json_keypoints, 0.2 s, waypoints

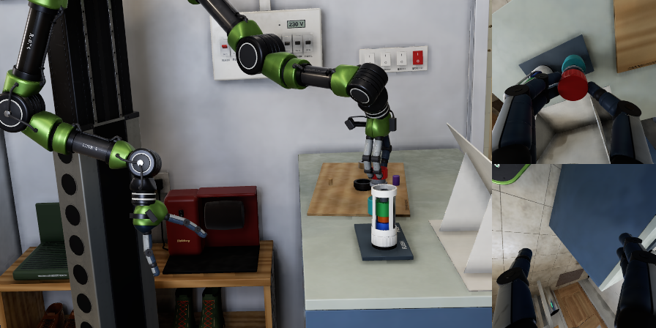R 296 -146 878, 47 28 -83, 42 76 50, 126, tips 0 -75 146, 12 74 147, -12 74 147. L 690 179 1050, 0 0 -100, -4 100 0, 35, tips 0 26 145, 12 -27 147, -12 -26 146. Base. Camera 1343 -1286 1500, -57 78 -26, 82 57 -5
{"right": {"points": [238.7, -179.7, 978.0, 264.9, -200.9, 841.6, 326.4, -90.1, 914.5], "thumb": [0.0, -74.9, 145.6], "index": [11.5, 73.7, 146.7], "middle": [-11.5, 73.7, 146.7]}, "left": {"points": [690.3, 179.5, 1170.2, 689.3, 206.7, 1050.1, 691.6, 151.5, 1050.3], "thumb": [0.0, 26.1, 145.3], "index": [11.5, -26.6, 146.7], "middle": [-11.5, -25.8, 146.3]}, "base": [0.0, 0.0, 0.000]}

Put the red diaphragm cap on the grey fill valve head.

{"right": {"points": [239.6, -180.2, 977.7, 265.5, -200.9, 841.1, 327.4, -90.7, 914.4], "thumb": [0.0, -74.8, 145.6], "index": [11.5, 73.6, 146.8], "middle": [-11.5, 73.6, 146.7]}, "left": {"points": [691.1, 179.4, 1168.4, 698.9, 197.3, 1048.3, 682.6, 160.5, 1048.5], "thumb": [0.0, 14.2, 142.3], "index": [11.5, -14.6, 143.7], "middle": [-11.5, -16.6, 144.4]}, "base": [-0.3, -0.2, 0.000]}
